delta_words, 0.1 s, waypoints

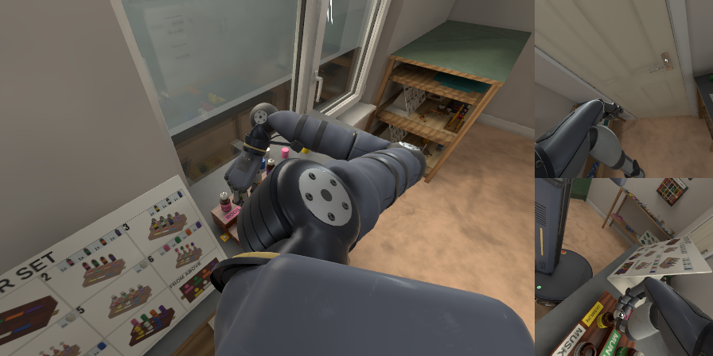R -51 497 395, 0 100 0, -55 0 -84, 10, tips 15 31 124, 25 57 126, 5 56 125, -10 42 56, -22 42 51. L -452 148 -305, 0 100 0, 97 0 -22, 96, tips 15 12 123, 21 -106 124, 4 -106 125, -13 -107 122, -28 -104 102. Base. Head -77 46. Camera 624, 0 72 69, 100 0 0

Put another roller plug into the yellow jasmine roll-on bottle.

R down 4 near 1 tipaway 0 close 10t502519493i497488495m500492495r500499501l501499501 L right 0 E500500
